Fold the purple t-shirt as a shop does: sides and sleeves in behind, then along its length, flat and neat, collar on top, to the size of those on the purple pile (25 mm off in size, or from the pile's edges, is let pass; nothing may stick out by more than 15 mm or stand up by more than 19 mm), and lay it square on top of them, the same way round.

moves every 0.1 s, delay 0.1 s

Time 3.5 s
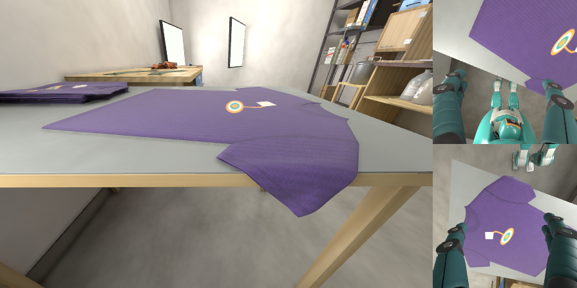C531 R536464312500600501407500463126t500425646i512574647m488574647e601442310 L454458319501600500593499537126t500575645i512426647m488426647e409420263 E478531

hold
E510497
E534490
E568481
E599472
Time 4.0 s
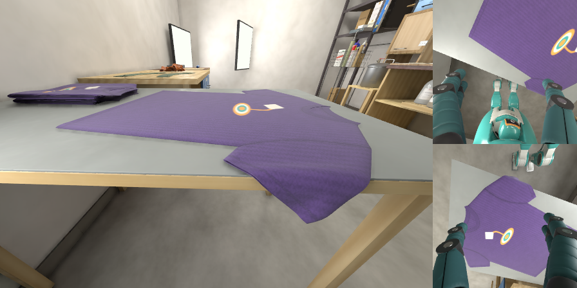C529 R545465307500600501403500474126t500425646i512574647m488574647e610442298 L465459324501600500596499527126t500575645i512426647m488426647e414420273 E485529

E619466
E622465
E607469
E576478
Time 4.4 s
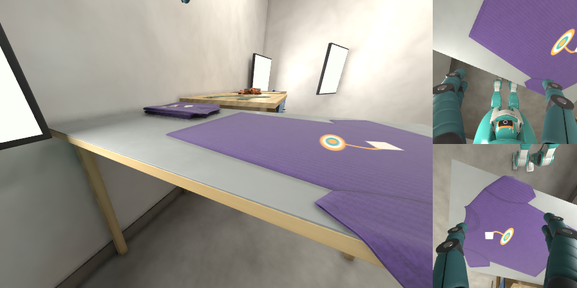C522 R575468279500600501402500518126t500425646i512574647m488574647e630445243 L510462329501600500598499483126t500575645i512426647m488426647e442423304 E510521

hold
hold
hold
hold
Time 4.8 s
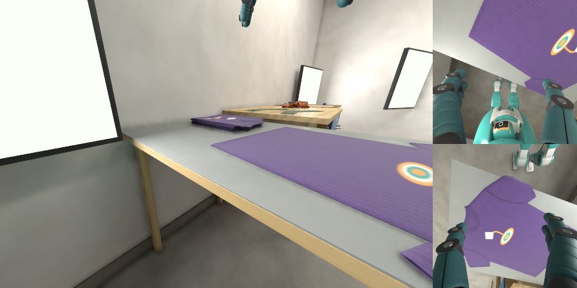C518 R584469263500600501407500537126t500425646i512574647m488574647e630447217 L530464325501600500593499464126t500575645i512426647m488426647e458425314 E522518

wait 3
R500497500 L500497500
R500490499501500500500e499490497 L500489499e501498501
R499482499e498480495 L499480498501500499500e502492500
R499474499501500499500e497476496 L499472498502500499500e502486497
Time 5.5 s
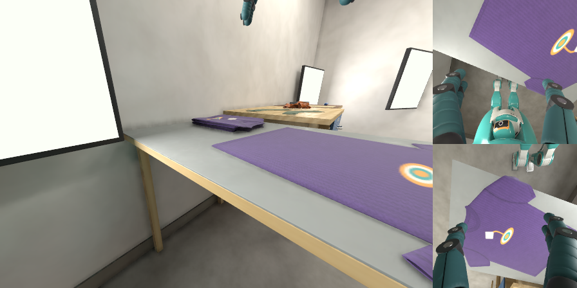C518 R584468262500600502407500537126t500425646i512574647m488574647e629445215 L530462324501600500593499463126t500575645i512426647m488426647e459425314 E522518

R499475498e497480499 L499475499e503486496
R499475499501500500500e497479497 L500475499e502481493
R500477499501500500500e496478495 L500476499501500500500e501480492
R500479499e496478494 L500478499e501480490
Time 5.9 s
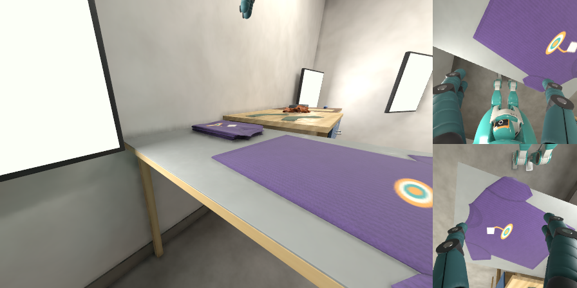C518 R583467261501600503407500537126t500425646i512574647m488574647e628447214 L529461322501600502593499463126t500575645i512426647m488426647e459429311 E522518

R500482499e496481494 L500482499e501482490
R500486500e496484495 L499486500e501486491
R500485501e495483494 L500484500e502485488
R500484501e493481493 L501485501499500500500e504484484
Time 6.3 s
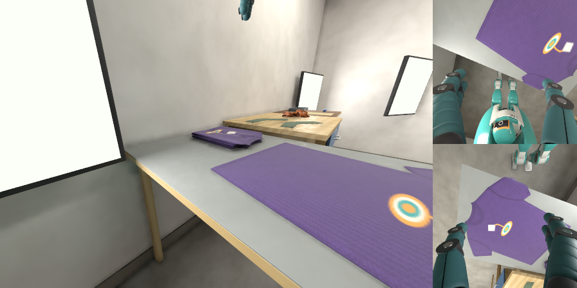C518 R582469259501600503407500537126t500425646i512574647m488574647e626449210 L529463321501600502593500463126t500575645i512426647m488426647e460431306 E522518

R501489502499500500500e492483491 L501492502e506487482
R502500503498500501500e494491494 L501504504498500501500e507497487
R501505503498500501500e498498498 L501508504498500501500
R501506503
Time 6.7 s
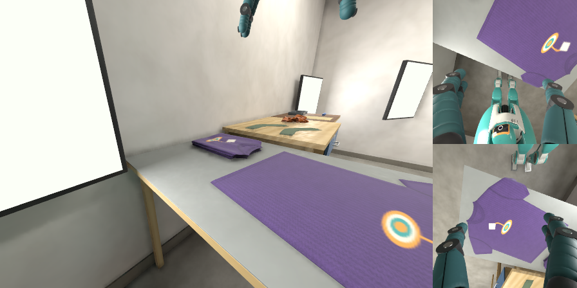C518 R583478260500600501407500537126t500425646i512574647m488574647e623455207 L529472321501600500593499463126t500575645i512426647m488426647e463439299 E522518

hold
hold
R500497498501499500500 L498497499501501500500
R501500501500498500500e499496497 L497500502500502500500e497496499
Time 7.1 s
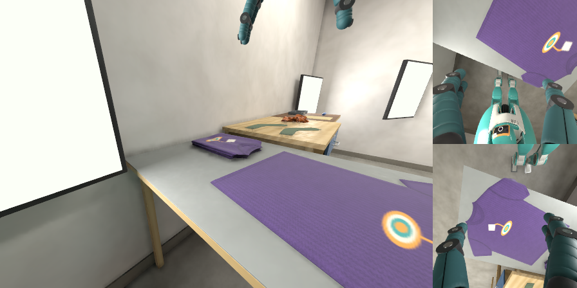C518 R583477260500600500407500537126t500425646i512574647m488574647e623454207 L529472322500600500593499463126t500575645i512426647m488426647e462438299 E522518

R503500505500496500500e499494498 L494501505500505500500e493495499
R504500506500493500500e499495499 L491500507500507500500e490496500
R505501508500490500500e499495500 L487502508500509500500e488499503
R507501510501488500500e499494500 L485502509500512500500e486498504
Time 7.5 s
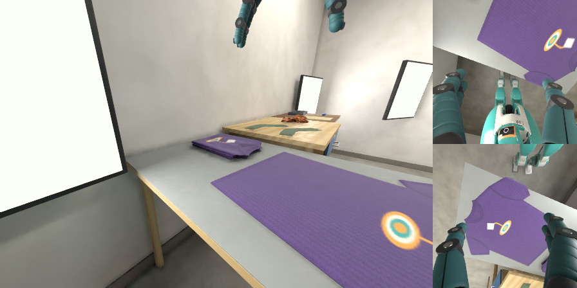C518 R584478262500600500405500532126t500425646i512574647m488574647e622452206 L527473323500600500590500457126t500575645i512426647m488426647e460437299 E522518

R510500513501485500500e498493500 L481502513500515500500e482496503
R511501514500484500500e498494501 L479503515500516500500
R511501515500482499500e497494504 L477503516500518499500
R511502516501481499500e497495505 L476504516500519500500
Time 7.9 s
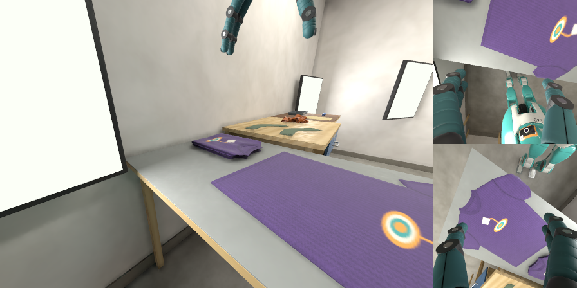C518 R588478267500600500400500508126t500425646i512574647m488574647e621449208 L518474329500600500578499437126t500575645i512426647m488426647e451437301 E522518

R512503517501481500500e497495505 L476505517500518500500
R513502517501482500500e496494505 L476503516501518500500
R512502516500482500500e496493506 L476504516500519500500
R511502516500481500500e496494507 L476503517500519500500
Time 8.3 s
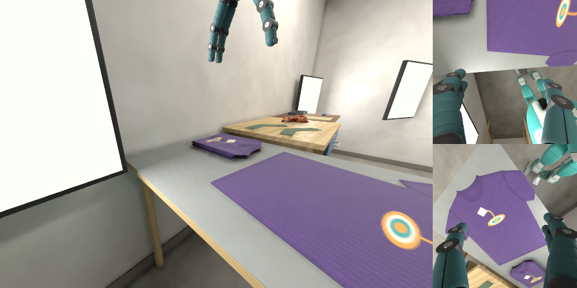C518 R593480274500600500401500484126t500425646i512574647m488574647e620448209 L509476336501600500560499420126t500575645i512426647m488426647e445439303 E522518

R512503516500481500500e497499509 L476506517500518500500
R512500517501481500500 L477502517501518500500
R512502516501481500500 L476504516500519500500
R512502516501481499500 L476505516500519500500
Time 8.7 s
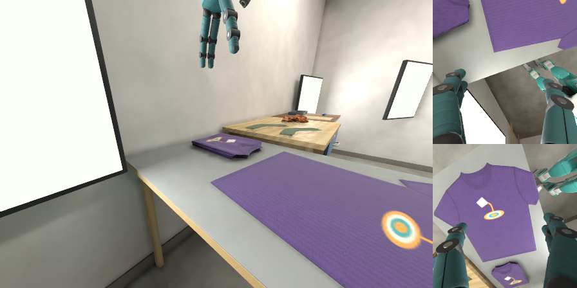C518 R598480282499600500411499454126t500425646i512574647m488574647e618447215 L497478344501600500533500405126t500575645i512426647m488426647e437442305 E522518

R512502516500482499500e494497510 L476504517500519500500
R512502516500482500500e493495510 L476504517500519500500
R512501516501481500500e494497511 L476505516500519500500
R512504517500481500500 L476505517500518500500
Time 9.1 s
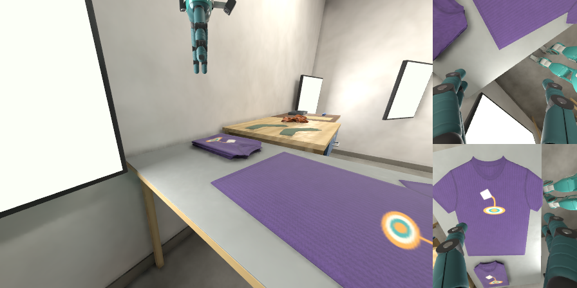C518 R604482289499600500427499431126t500425646i512574647m488574647e615447219 L487480351501600500505500400126t500575645i512426647m488426647e431445305 E522518

R512503516500482500500 L477505516500518501500
R511501516501483500500 L478503515501518500500
R510501513501484499500 L480503513500516500500
R508501511501487499500 L483503512500513500500
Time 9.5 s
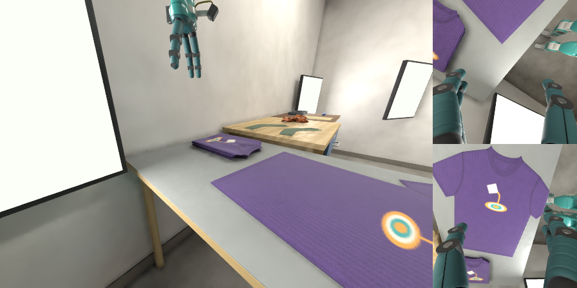C518 R609483296499600500448499415126t500425646i512574647m488574647e613448225 L477482357501600500478500402126t500575645i512426647m488426647e428446305 E522518

R507501509500490500500 L487503509500510500500
R505501507500492500500 L490502507500508500500
R503501505500494500500 L493501505500505501500
R502500503 L495500503501503501500
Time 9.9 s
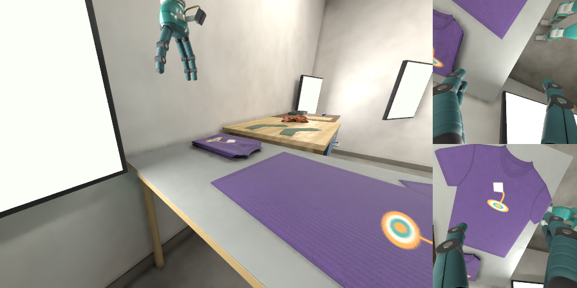C518 R611483299499600500460499408126t500425646i512574647m488574647e611448228 L472483361501600499465500406126t500575645i512426647m488426647e427447306 E522518

R501500501500499499500
hold
R500500500
hold
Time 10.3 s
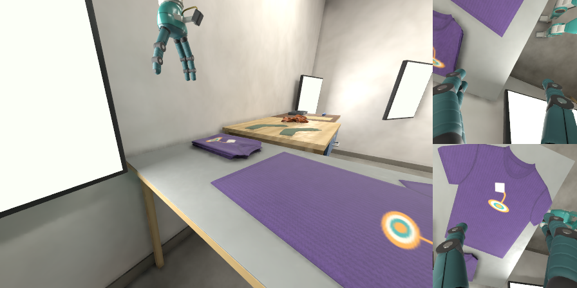C518 R612483300500600500463500407126t500425646i512574647m488574647e611449229 L471483362500600500463500407126t500575645i512426647m488426647e427447306 E522518

B500500499
B504503492
B511507480
B520513465
L500503504499500500500 B528517451
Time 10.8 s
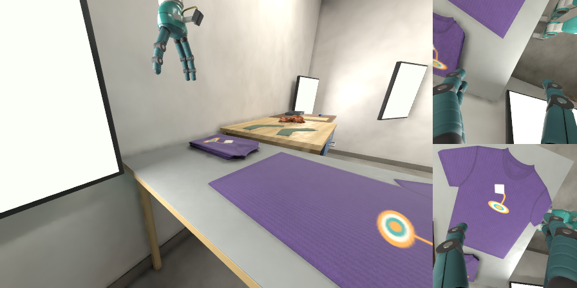C518 R612483300500600500463500407126t500425646i512574647m488574647e611449229 L471483362501600501463501407126t500575645i512426647m488426647e428447309 E522518

B535520440
B539523432
B541524428
B542524426
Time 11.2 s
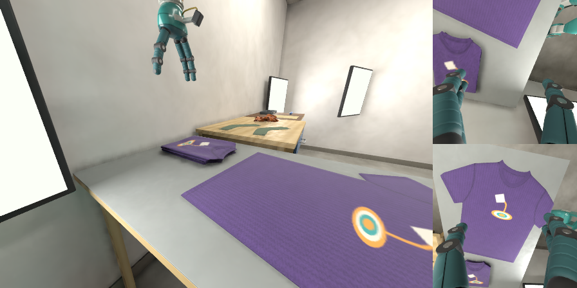C518 R612483300500600500463500407126t500425646i512574647m488574647e611449229 L471483362501600500463500407126t500575645i512426647m488426647e427447306 E522518

B541523427
B539522432
B534520440
B527517451
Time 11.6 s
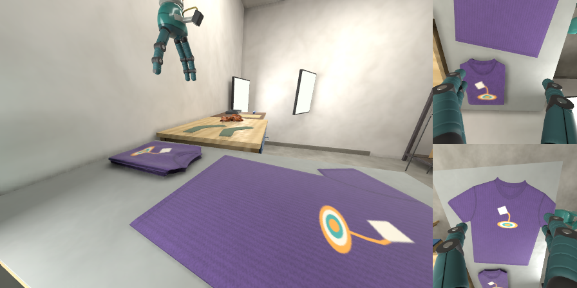C518 R612483300500600500463500407126t500425646i512574647m488574647e611448229 L471483362500600499463500407126t500575645i512426647m488426647e427447305 E522518

B520513463
B512507478
hold
hold
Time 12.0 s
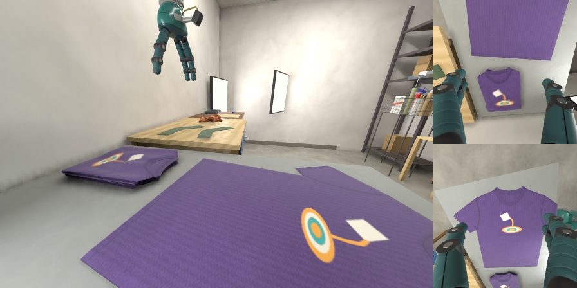C518 R612483300500600500463500407126t500425646i512574647m488574647e611448228 L471483362500600499463500407126t500575645i512426647m488426647e427447305 E522518

hold
hold
hold
hold
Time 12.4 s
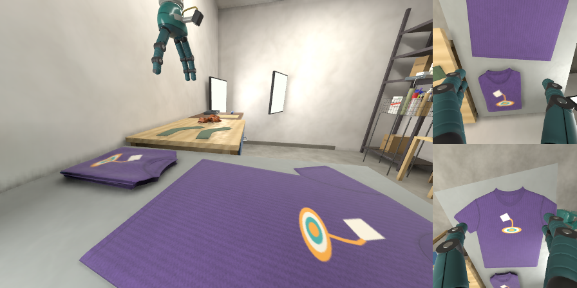C518 R612483300500600500463500407126t500425646i512574647m488574647e611449229 L471483362501600500463500407126t500575645i512426647m488426647e427447306 E522518

hold
hold
hold
L500500500
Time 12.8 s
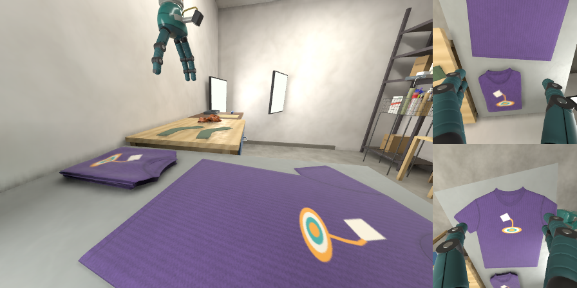C518 R612483300500600500463500407126t500425646i512574647m488574647e611449229 L471483362501600500463500407126t500575645i512426647m488426647e427447306 E522518

R500503501 L500503501
R501512502499500501500e506518507 L501512502499500501500e499512507
R501523503498500501500e512537512 L501523503498500501500e495524514
R501533503497500501500e517548513 L501533503497500501500e490534518
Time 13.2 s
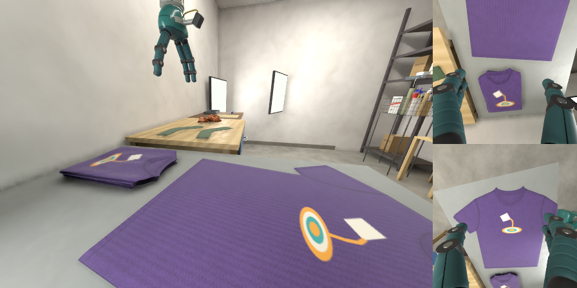C518 R612485300499600499463499407126t500425646i512574647m488574647e612449230 L471485362500600499463499407126t500575645i512426647m488426647e427447307 E522518

R501528502e517542507 L501528502e486534516
R500522499e515532503 L500521499e488532513
R499516497e512524501 L499516498501500499500e491530511
R499516498501500500500e510521500 L499516498e493530509
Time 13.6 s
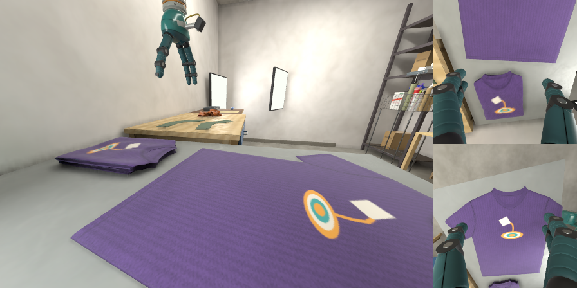C518 R612484302499600497463497407126t500425646i512574647m488574647e620455235 L472484364500600497463497407126t500575645i512426647m488426647e422450316 E522518

R500516499501500500500e508519499 L500516499e495528508
R500515499e507518500 L500515499501500500500e497527507
R499515499501500500500e506518500 L500514498501500500500e497528507
R499510499501500499500e504517501 L499509499501500499500e498523505
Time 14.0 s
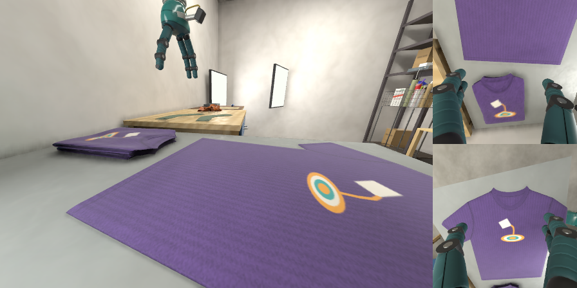C518 R613479303499600499463499407126t500425646i512574647m488574647e624451236 L472479364500600499463499407126t500575645i512426647m488426647e421451320 E522518

R500504498501500499500e502512501 L499504499501500499500e499514503
R499498499e501504499 L500499499
Re500499498
hold
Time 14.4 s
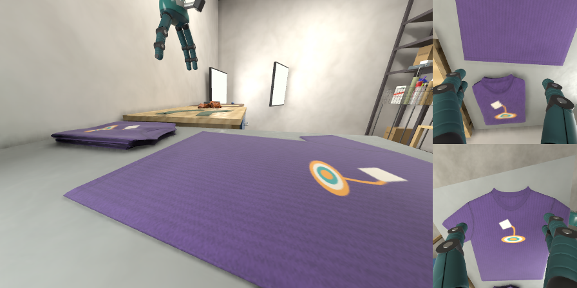C518 R613475303500600500463500407126t500425646i512574647m488574647e624450237 L472475364501600500463500407126t500575645i512426647m488426647e420450321 E522518

hold
hold
R501503501t500503501i500498501m500498501 L500502501t500497501i500502501m500502501
R501506502t500510504i500492503m500492503e500499499 L501505502t500490504i500508503m500508503e500497499
